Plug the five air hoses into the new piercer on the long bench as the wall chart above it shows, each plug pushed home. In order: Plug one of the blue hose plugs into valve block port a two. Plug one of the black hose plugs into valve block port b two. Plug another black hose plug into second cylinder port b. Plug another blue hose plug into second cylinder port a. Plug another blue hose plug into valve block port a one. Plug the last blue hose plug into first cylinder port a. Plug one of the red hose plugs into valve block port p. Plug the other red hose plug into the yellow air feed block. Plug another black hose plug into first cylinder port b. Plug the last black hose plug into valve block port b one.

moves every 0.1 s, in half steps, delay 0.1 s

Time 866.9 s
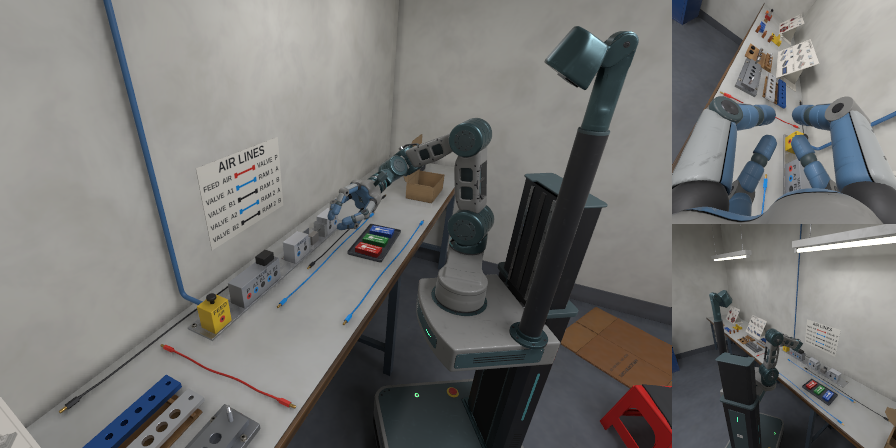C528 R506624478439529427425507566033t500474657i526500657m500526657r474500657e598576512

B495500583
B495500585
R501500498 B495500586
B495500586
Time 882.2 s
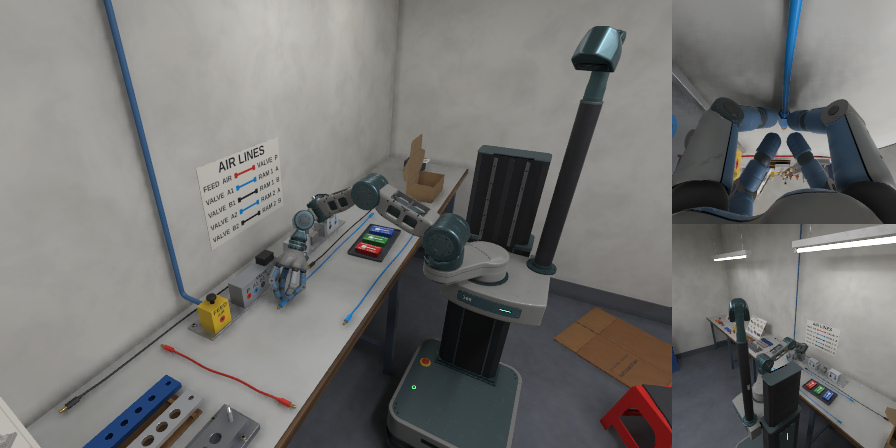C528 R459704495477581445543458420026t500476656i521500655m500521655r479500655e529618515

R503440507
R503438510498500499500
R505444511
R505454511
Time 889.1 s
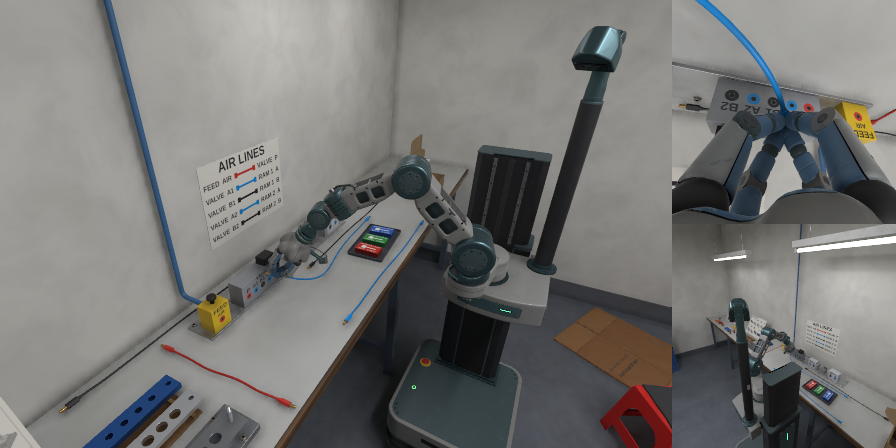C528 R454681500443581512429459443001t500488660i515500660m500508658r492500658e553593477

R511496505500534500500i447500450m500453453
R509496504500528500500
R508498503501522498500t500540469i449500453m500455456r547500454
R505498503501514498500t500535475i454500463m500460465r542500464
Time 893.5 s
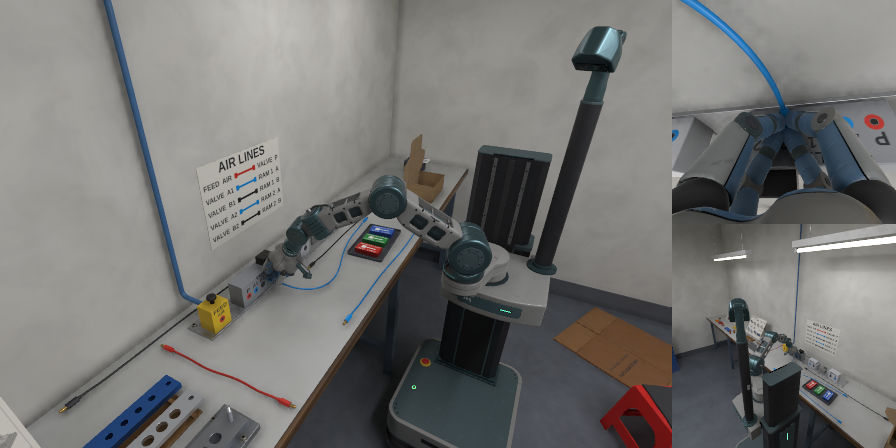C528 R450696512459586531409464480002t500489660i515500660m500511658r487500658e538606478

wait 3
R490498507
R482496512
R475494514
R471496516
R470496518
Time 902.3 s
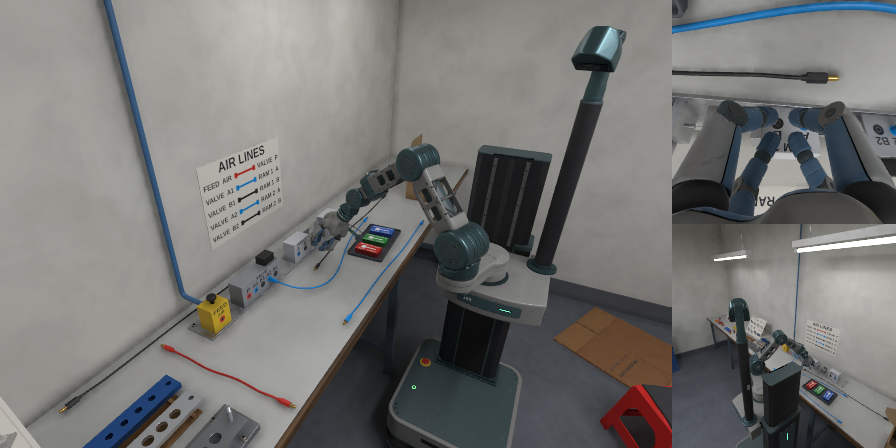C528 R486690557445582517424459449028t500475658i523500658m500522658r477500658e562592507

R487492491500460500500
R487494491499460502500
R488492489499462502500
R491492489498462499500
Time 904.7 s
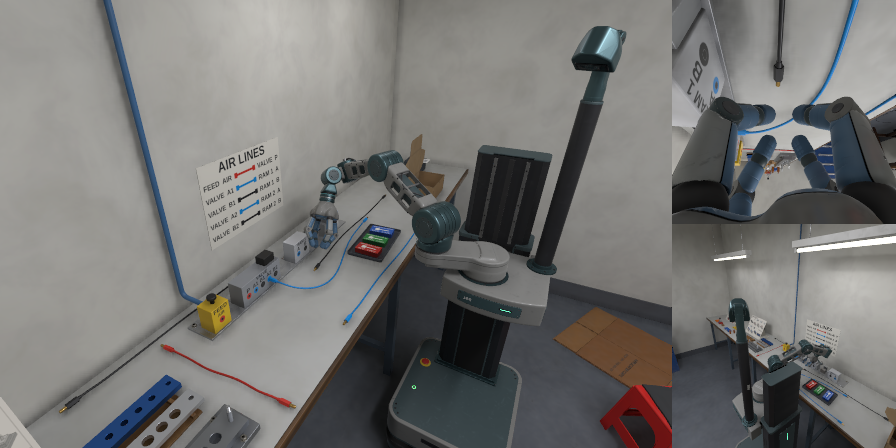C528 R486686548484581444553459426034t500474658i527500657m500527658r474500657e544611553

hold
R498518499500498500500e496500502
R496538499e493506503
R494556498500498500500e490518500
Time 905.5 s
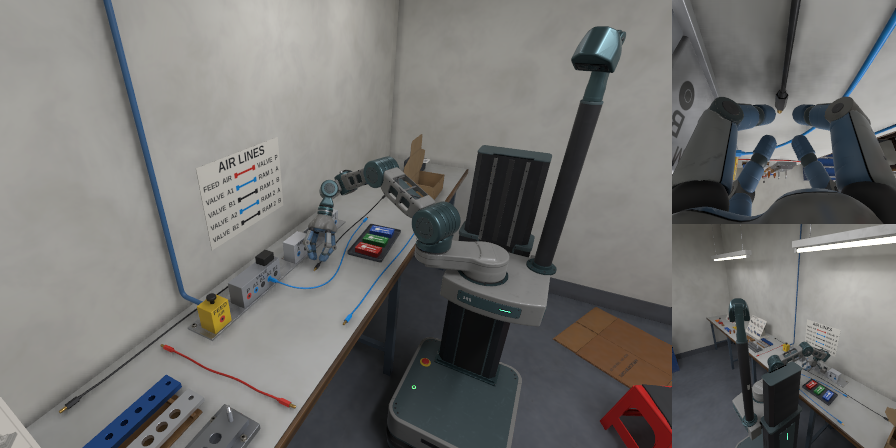C528 R484701547485581443554458427034t500474658i527500657m500527658r474500657e541617554

R500528500
hold
R498504499
hold
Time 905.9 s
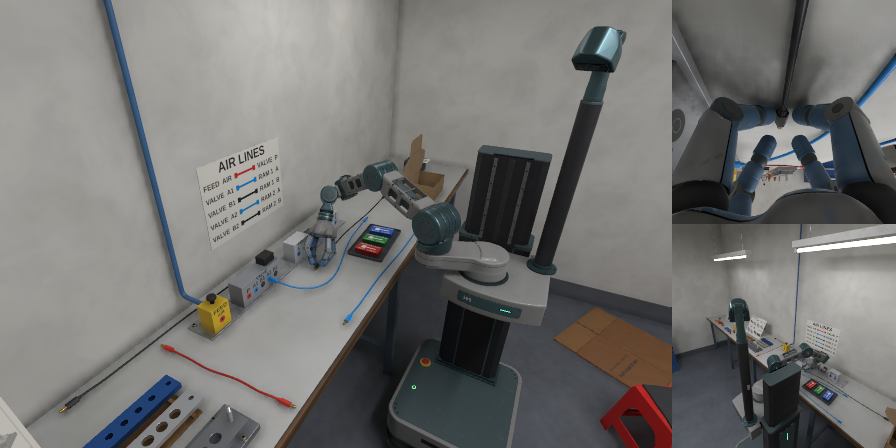C528 R484705548485581443554459427033t500474657i526500657m500527658r474500657e541620554

R500502500
R500502500500498500500t500504500i496500500m500495500r505500500
hold
Rt500504500m500495500r505500500
Rt500504500i496500501m500495500r505500500
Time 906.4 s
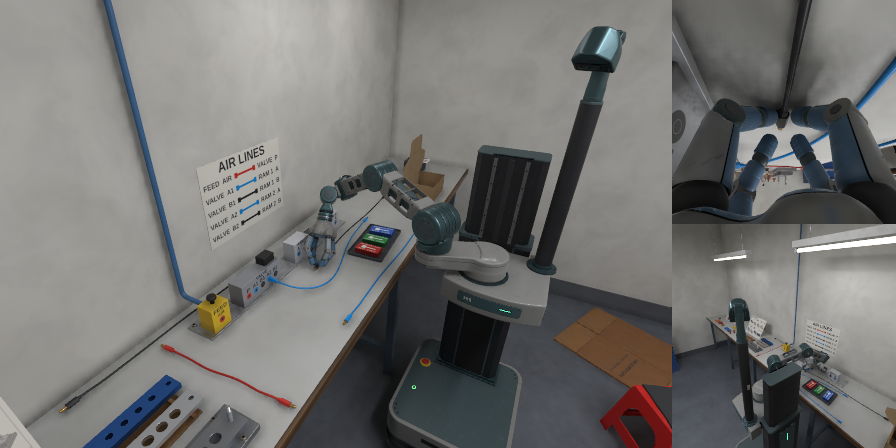C528 R484706548485581443554459427027t500478657i523500657m500523658r477500657e540621554

Rt500504500m500495500r505500500
Rt500505500i495500500m500495500r505500500
Rt500505500i494500500m500495500r505500500
Rt500506500i493500499m500495500r505500500
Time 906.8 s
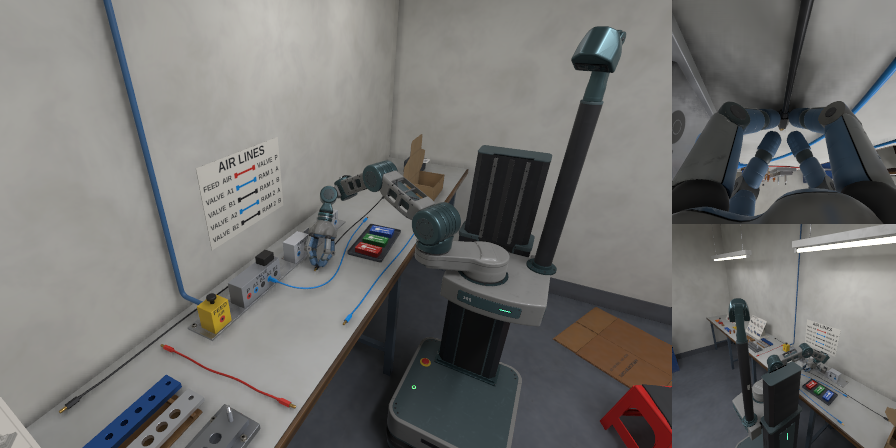C528 R484706548485581443554459427017t500481658i521500658m500518658r482500657e540621554

Rt500507499i492500499m500495500r505500500
Rt500508499i491500498m500494500r505500500
Rt500509498i490500498m500494500r505500500
Rt500510498i489500498m500494500r506500500
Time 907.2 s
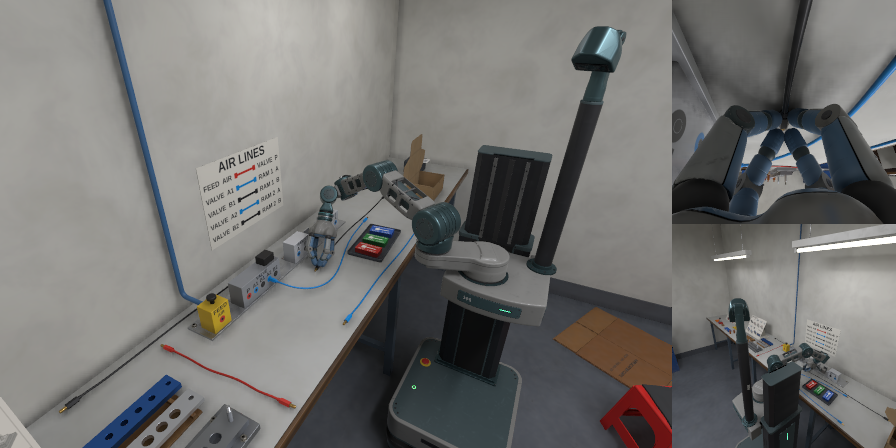C528 R484705548485581443554459427010t500484660i519500660m500512658r488500658e540621554

Rt500510497i488500497m500494499r506500499
Rt500510497i487500496
Rt500521488i470500483m500476485r523500485
Rt500534477i452500464m500458466r541500467
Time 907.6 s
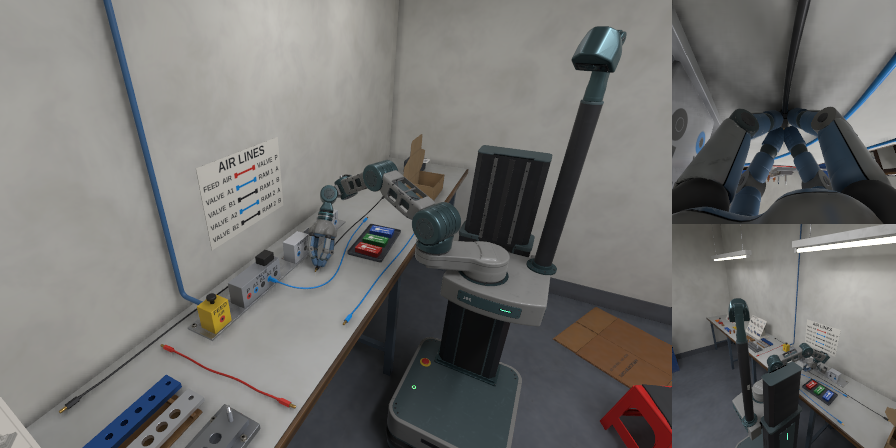C528 R484705548485581443554459427006t500485661i519500662m500511660r489500659e541620554

Rt500541467i442500445m500449449r550500450
Rt500540469i443500446
Ri445500447
Rt500540468i447500449
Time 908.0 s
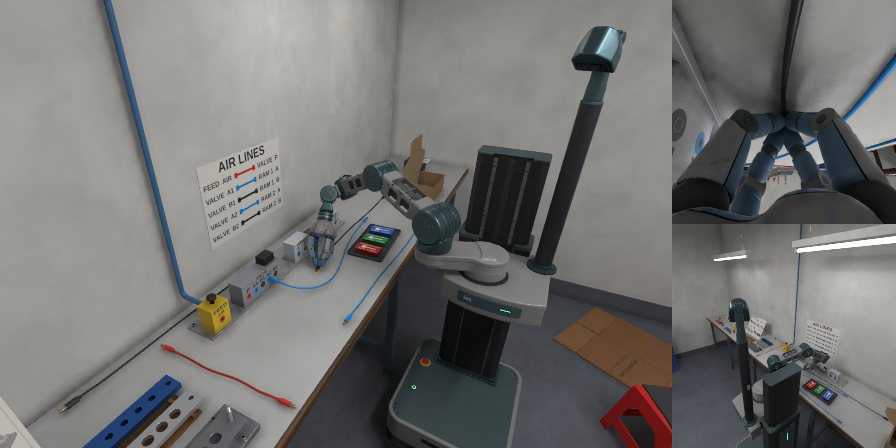C528 R484705548485581443554459427001t500488660i514500659m500507658r492500658e540620554

hold
R500500497
R500490497500502500500
R500472497500504500500
R495448497500508500500
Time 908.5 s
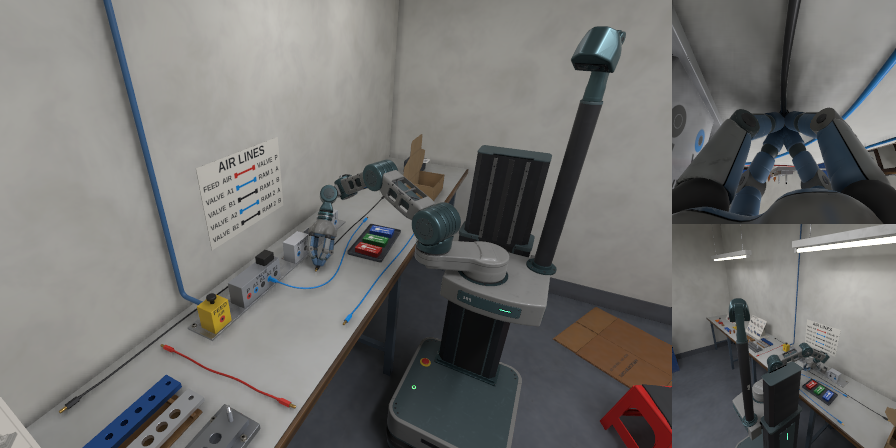C528 R484704547485581443554459426001t500488660i514500659m500507658r492500658e541620554

R493432493500512500500
R488438486500522500500
R484454481498532499500
R480470476498536499500
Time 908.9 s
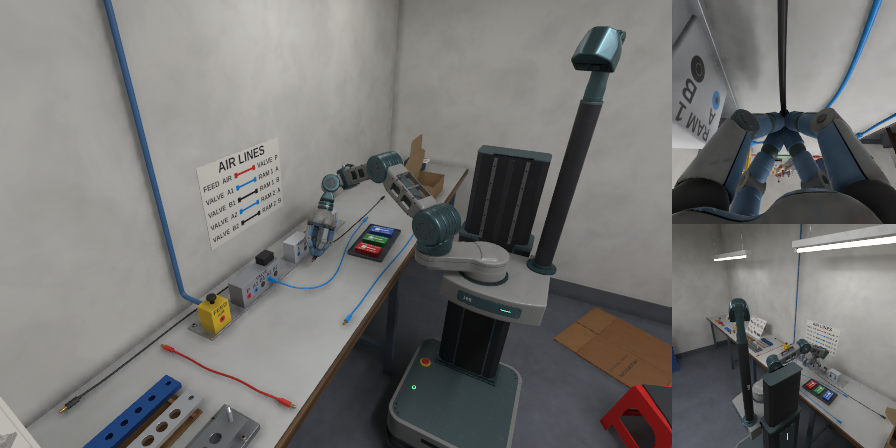C528 R482691545478581446544459420001t500488660i514500659m500507658r492500658e543611550

R477478474500538500500
R475484473503540500500
R475486473503540500500
R475488473501540498500
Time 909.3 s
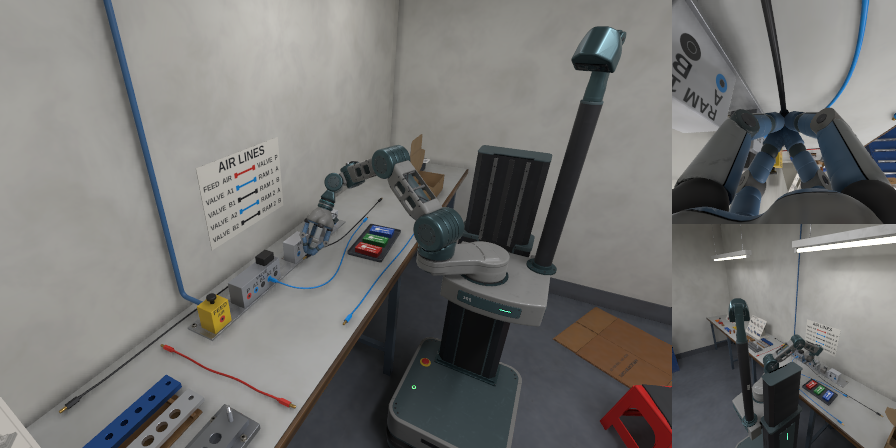C528 R476687540464581455519459411001t500488660i514500659m500507658r492500658e547602538

R477488474501540498500
R477488474500540500500
R478488475502540501500
R482490477501540498500
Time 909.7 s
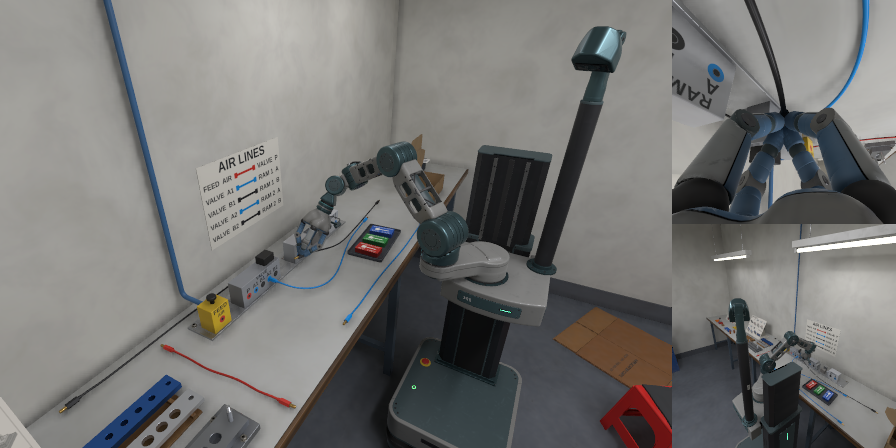C528 R471685535453581467492459409001t500488660i514500659m500507658r492500658e549596526

R482492477501538498500
R483494478501540498500
R485494480501540498500
R486494478501540498500
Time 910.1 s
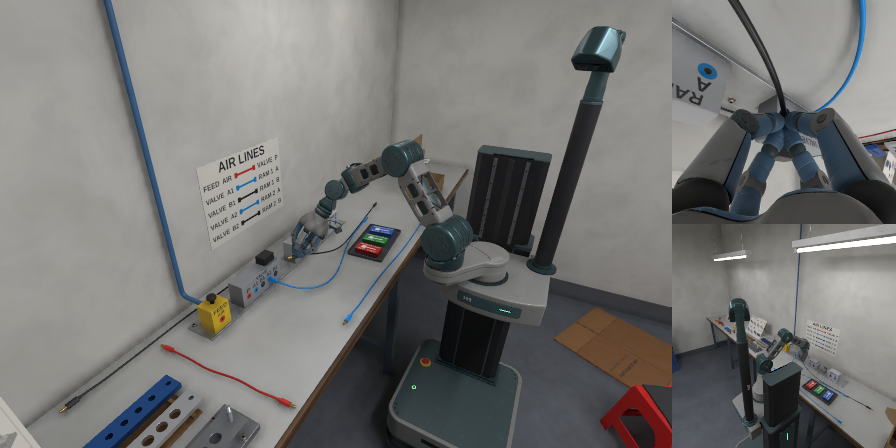C528 R467683531446582482466459415001t500488660i514500659m500507658r492500658e552592513

R487496481501540498500
R489496480501540498500
R492498480501540498500
R495498479501540498500
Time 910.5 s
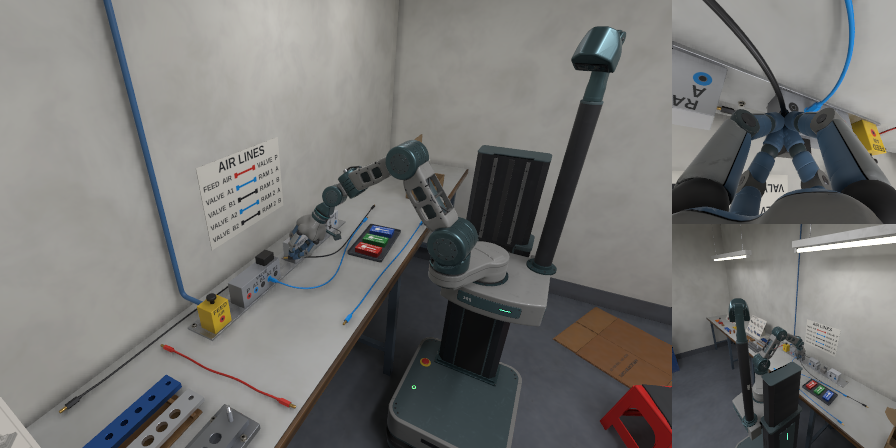C528 R465682528444583498443460429001t500488660i514500659m500507658r492500658e553589502

R495500479501540498500
R495500479501540498500
R497500480501540498500
R498500482501536498500
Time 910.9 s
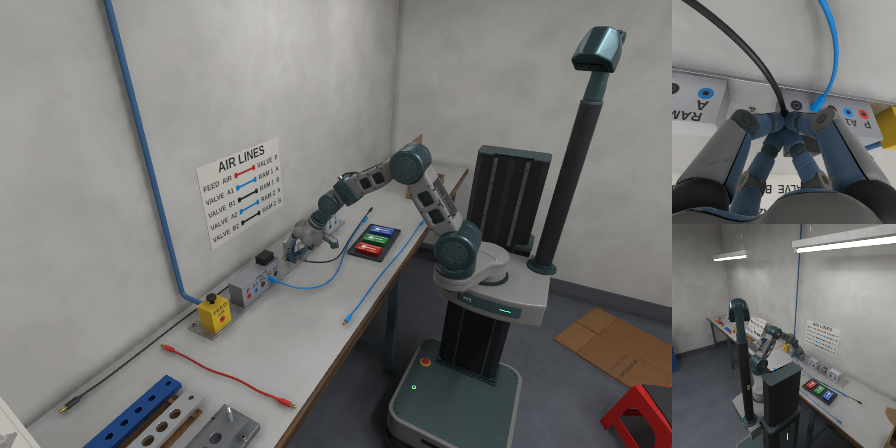C528 R464682524447583516422460451001t500488660i514500659m500507658r492500658e553588490

R500500483500534500500
R500502486500526500500
R500502490501520498500
R499500494
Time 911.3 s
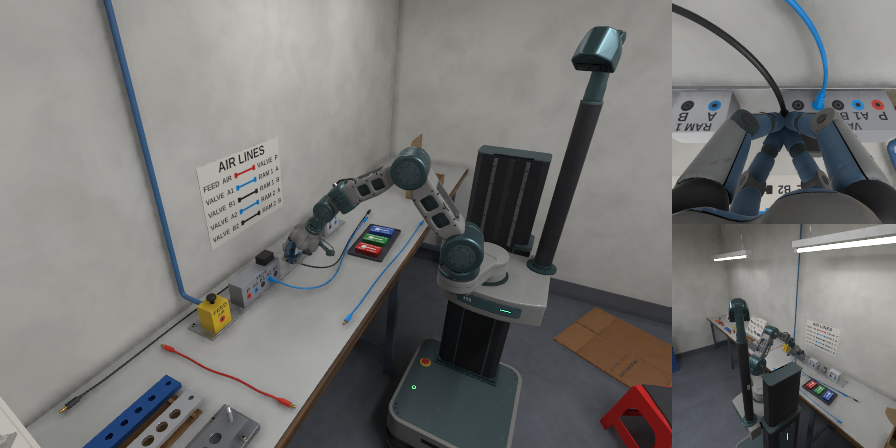C528 R464683521451583526415460466001t500488660i514500659m500507658r492500658e553589485

hold
hold
hold
Rt500539471m500460464r541500464
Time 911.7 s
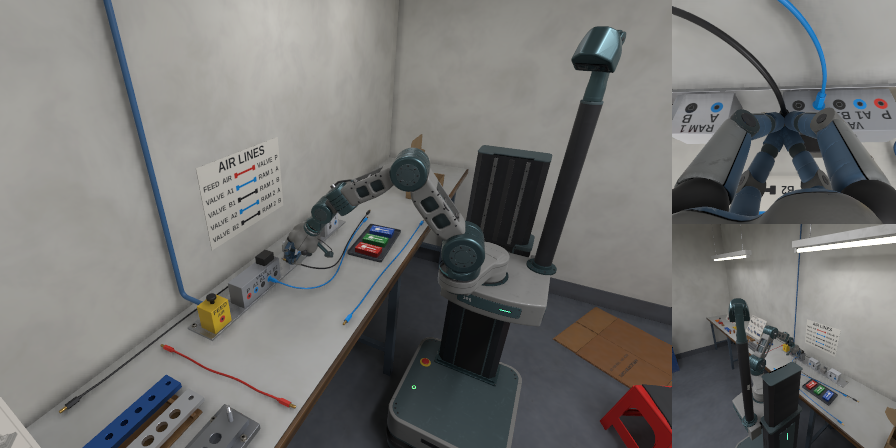C528 R464683521452583527414461468001t500488660i514500659m500507658r492500658e552589483

Rt500539472m500500497r501500497
Rm500509501r491500501
Rm500509500r491500500
Rr494500500
Rm500504499
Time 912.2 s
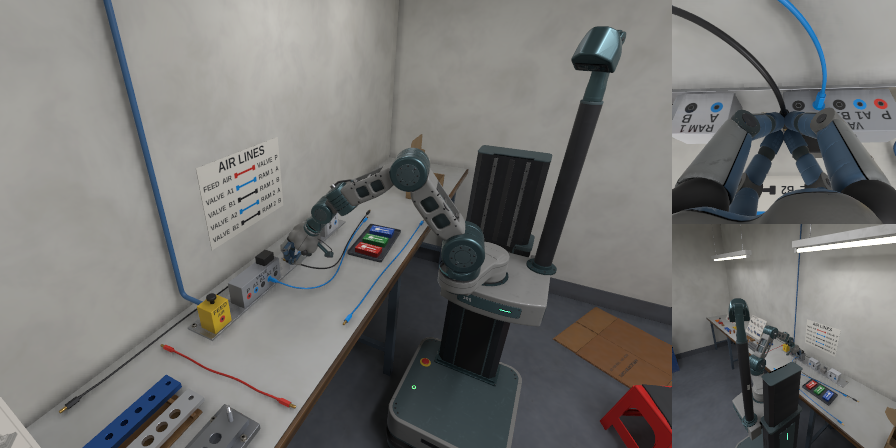C528 R464683521452583527414461468007t500488660i514500660m500514658r485500658e552589483

hold
hold
hold
R493522493502502501500
R489544485502504501500
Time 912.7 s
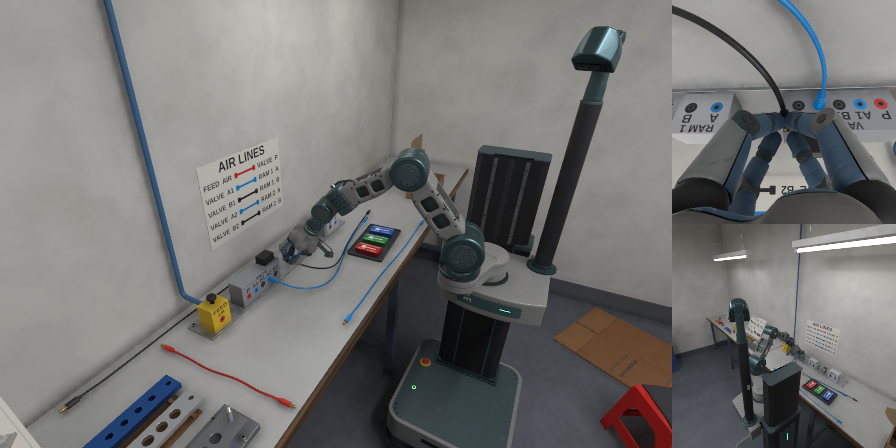C528 R464683521452583527414461468011t500488660i514500660m500518657r482500658e552589483

R483558478500504503500
R481554482502502504500
R479540492
R477524501
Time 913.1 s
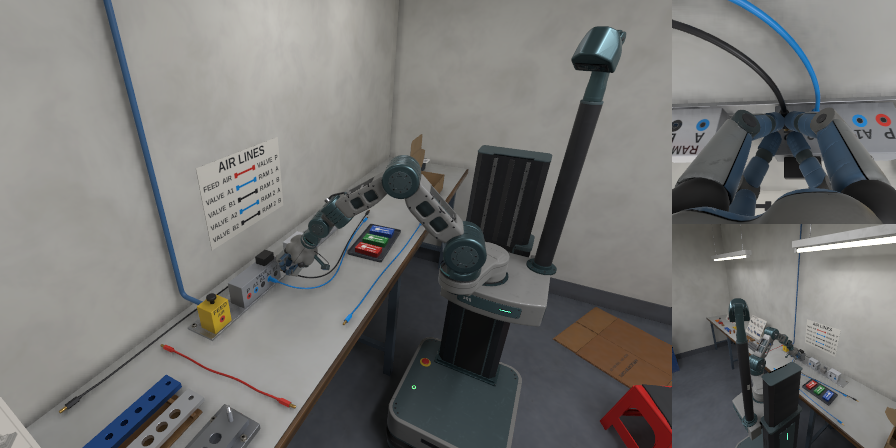C528 R460693518451582529414460470011t500488660i514500660m500518657r482500658e546595482

R481510506
R485502507
R488500506
R488500506
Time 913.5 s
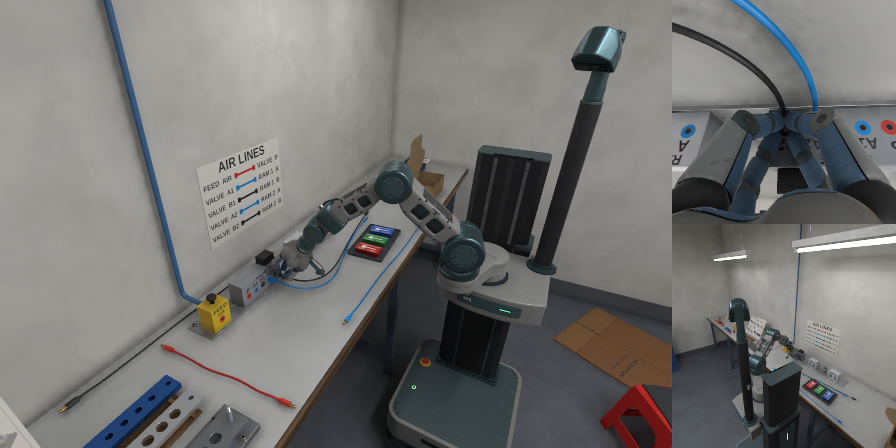C528 R456696518451582530414460469011t500488660i514500660m500518657r482500658e542598483

R489500505
R488498506
hold
R492500504
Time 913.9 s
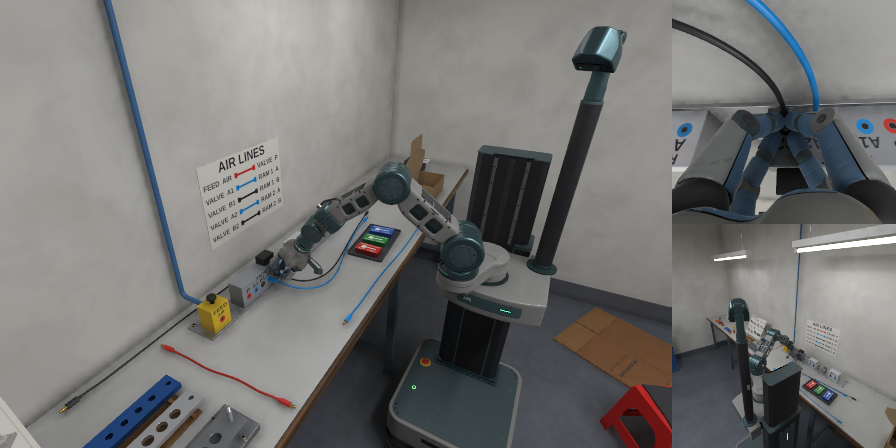C528 R455696519452582530414460469011t500488660i514500660m500518657r482500658e541599484

hold
hold
Rm500496500r504500500
Rm500491500r508500500
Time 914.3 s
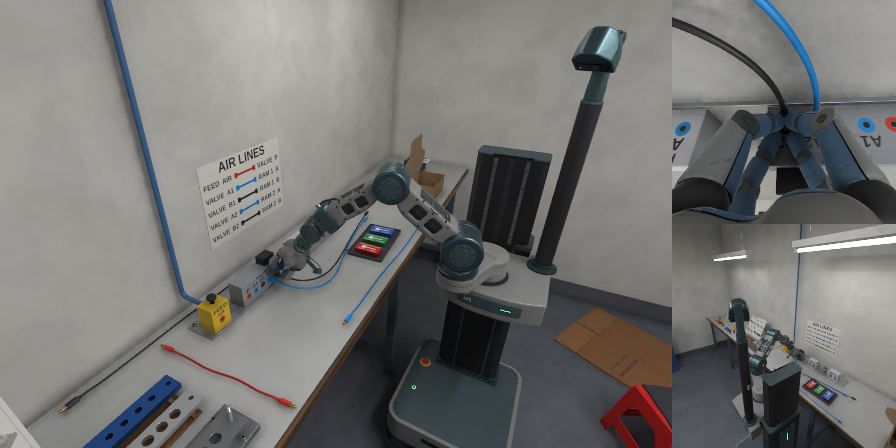C528 R454696519452582530414460469011t500488660i514500660m500518657r482500658e541599484

Rm500492500
hold
Rr503500499
hold
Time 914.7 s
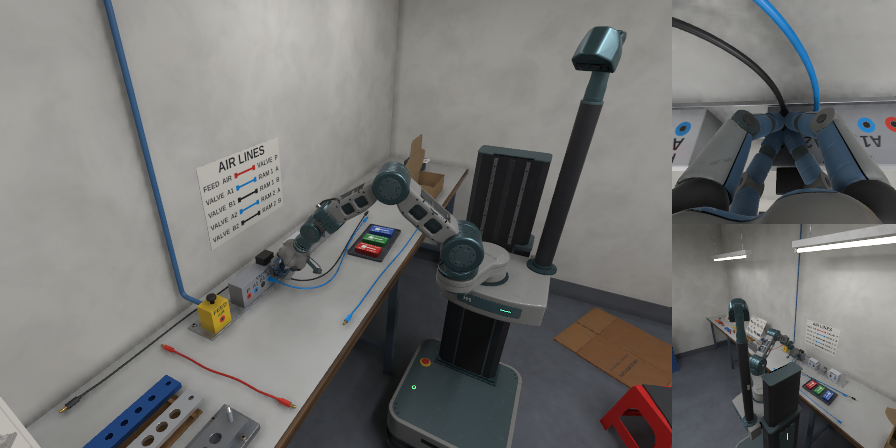C528 R454696519451582530414460469004t500488660i514500660m500511658r488500659e541599484

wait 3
R488498506
R480496511
R475494514
R471494516
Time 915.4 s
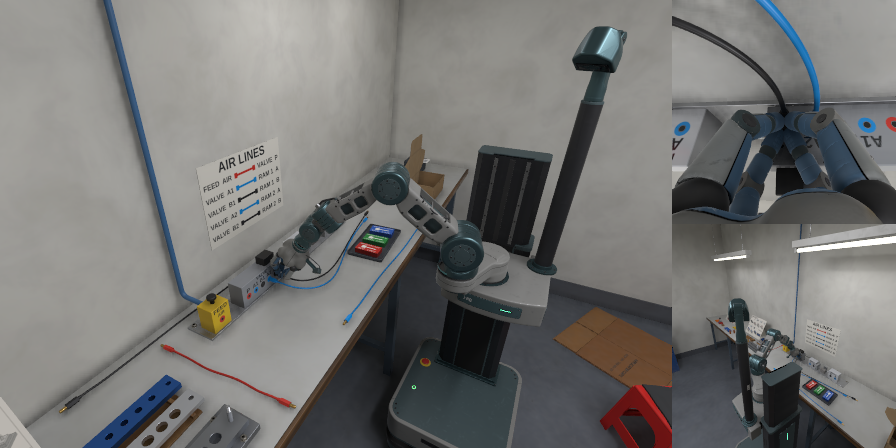C528 R453696519453583529413461470004t500488660i514500660m500511658r488500659e539600485

R467494519
R470494515
R470494515
R470494518
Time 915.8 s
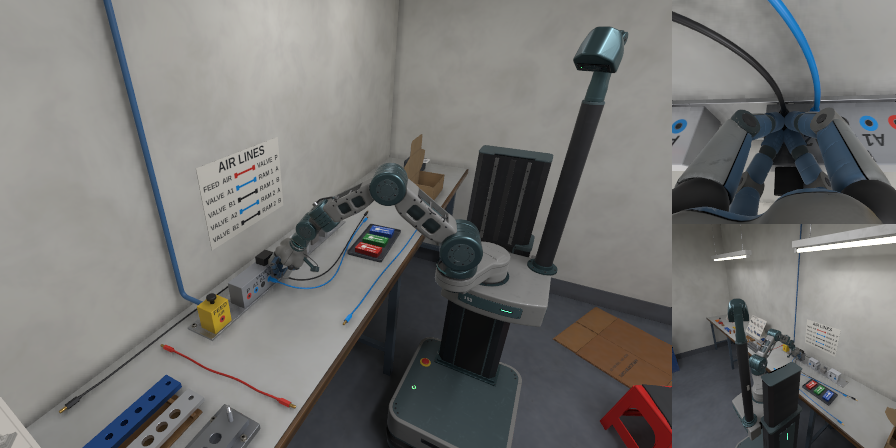C528 R452696520454584529412462470005t500488660i514500660m500511658r488500659e538601485

R470494518503502510500
hold
hold
R482496512
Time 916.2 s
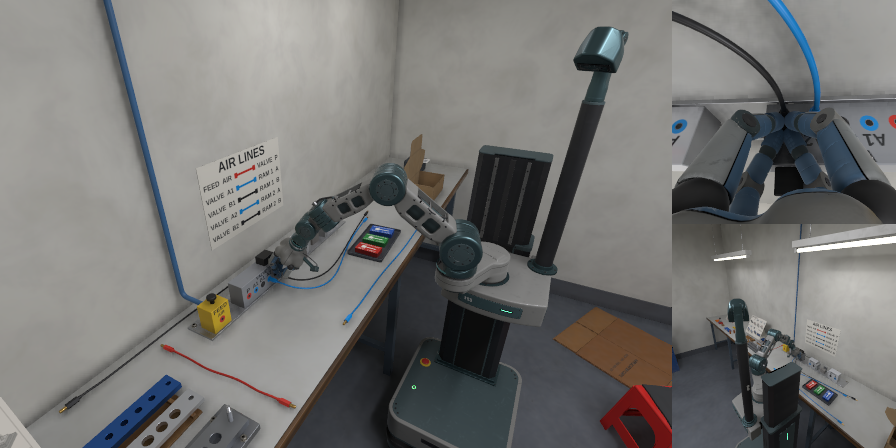C528 R452696520454584529412463470004t500488660i514500660m500511658r488500659e538601485

R493496507
R500498503
R507498497
hold
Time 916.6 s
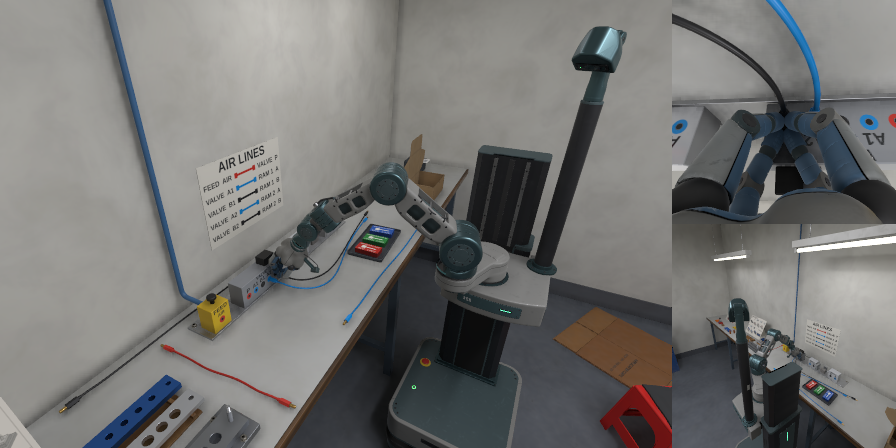C528 R452696520452583529413460470004t500488660i514500660m500511658r488500659e539600485

R507500500500500500500
R506500499
hold
Rt500531480i456500465m500499499r502500499
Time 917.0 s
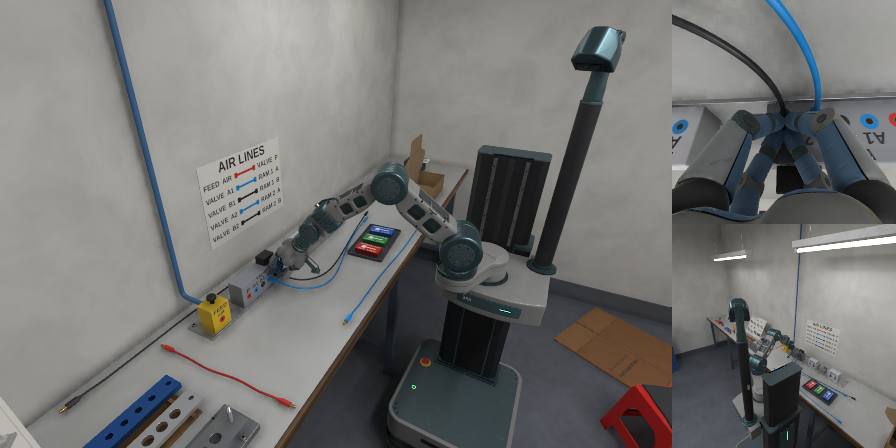C528 R453696520451582530414459470004t500488660i514500660m500511658r488500659e540600484

R504500498t500511495i483500491m500499500r501500500
R500500500t500499500i501500500m500501500r499500500
Rt500497500i503500500m500503500r497500500
R501500498t500495499i505500499m500505499r495500499
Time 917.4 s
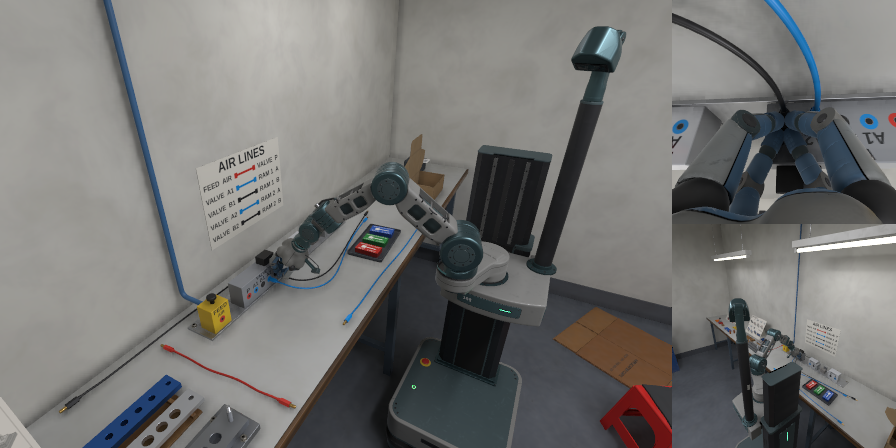C528 R453696520451582530414459470006t500487660i516500660m500512658r487500659e540600484

R508498496t500485497i514500497m500515499r486500499
R515494493t500483496i515500497m500517499
R519482491500502500500t500490498i508500498m500510500r492500499
R523474492500506500500t500499500i500500499m500503500
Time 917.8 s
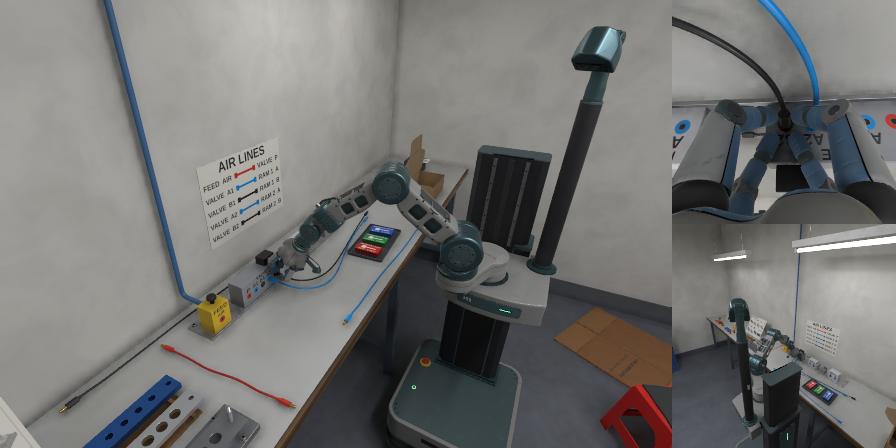C528 R455695519451582530414460470036t500471657i529500657m500526657r475500658e542598483

R527462500500508500500t500503501
R532460513500510500500t500503500i497500500m500499500
R536466540500516500500t500502500
R541478563500522500500
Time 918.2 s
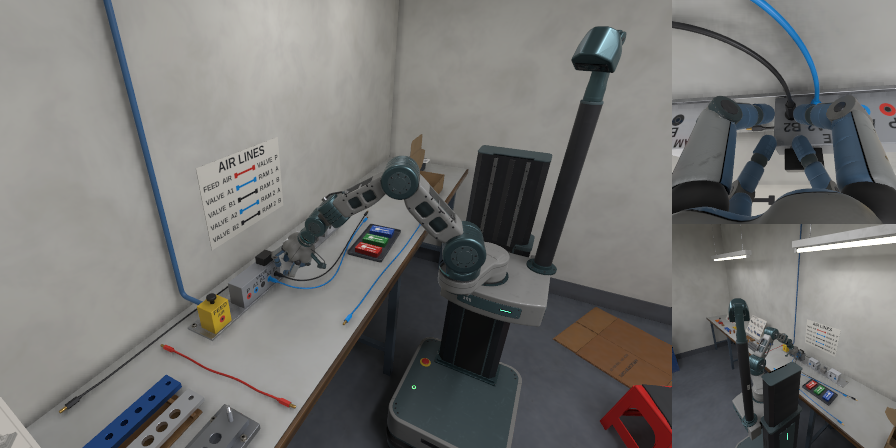C528 R460688519452582532412459474035t500472658i527500657m500527657r474500657e547594481

R544486583500524500500
R545490593500524500500
R548494598501524498500
R549496601503524500500
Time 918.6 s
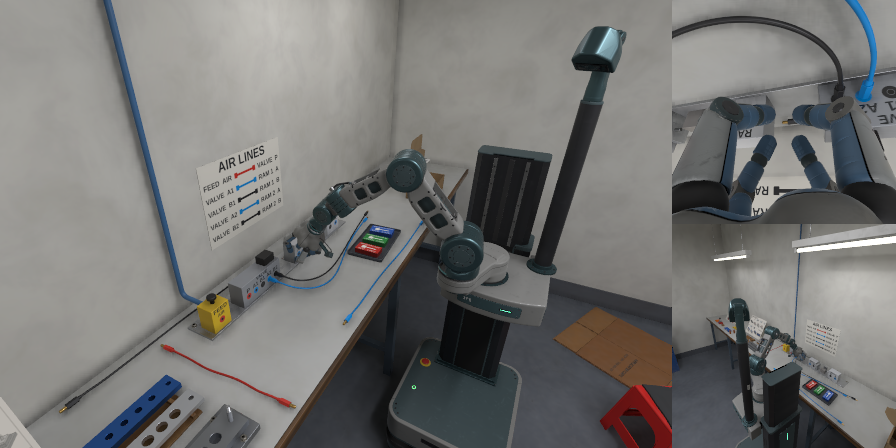C528 R469685535458582539409459489034t500473658i527500657m500527657r474500657e550591486

R549496601502524501500e507504535
R549496601500524500500
R550496599500524500500
R552498600502524501500
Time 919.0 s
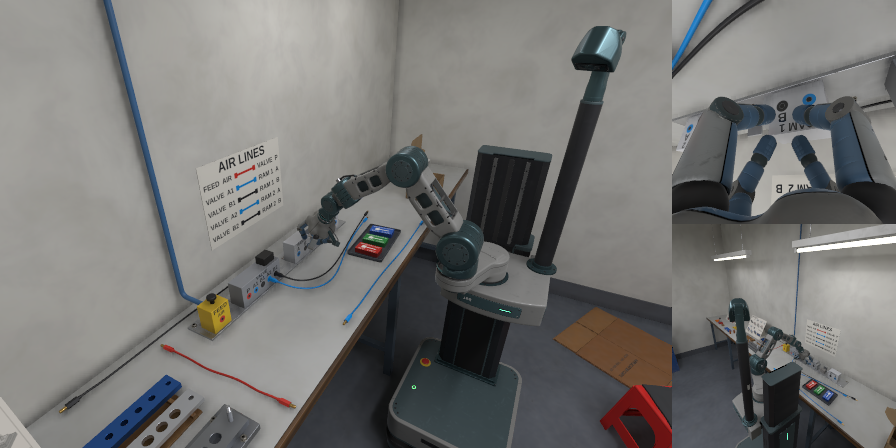C528 R480684557466582547409459505034t500473658i527500657m500527657r474500657e552591494

R550498599502524501500
R550498599500524500500
R552498600500524500500
R554500600503524500500
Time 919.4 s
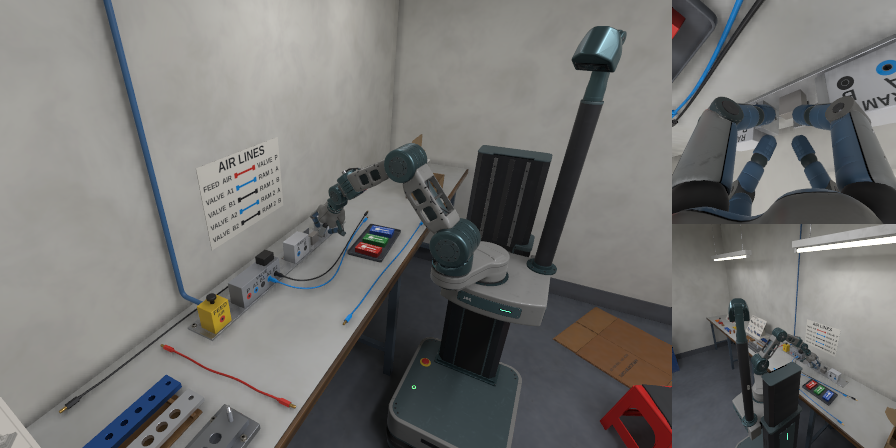C528 R492684581476581553412459523034t500473658i527500657m500527657r474500657e552592506

R553498599503524500500
R553500599502524501500
R553502599500524500500
R556502598500524500500
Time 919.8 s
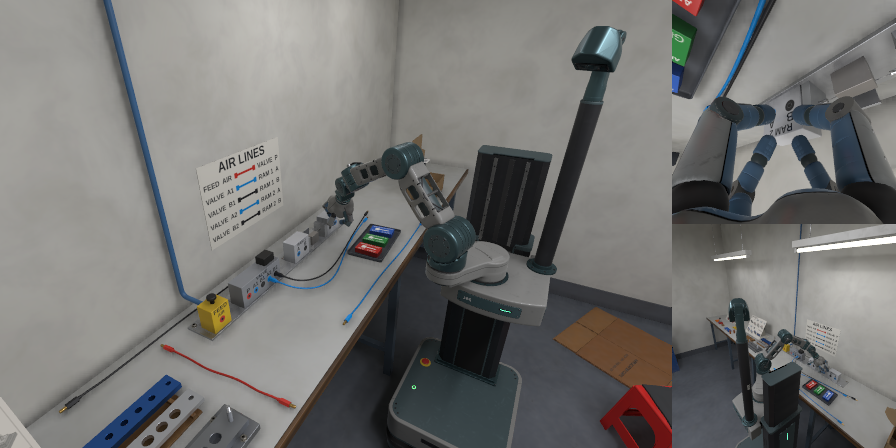C528 R504683602485581557417458537034t500473658i527500657m500527657r474500657e552595518

R554502597502524501500
R554502597503524500500
R554502597503524500500
R555504595502524501500
